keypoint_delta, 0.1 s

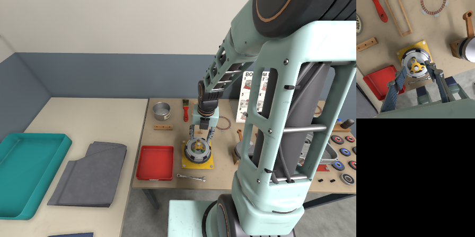R 103 603 386, 0 100 0, 99 0 -15, 62. Base. Camera 753, 0 77 63, 100 0 0

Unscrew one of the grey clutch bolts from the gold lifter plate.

R497518518539500488461500512 B500500500
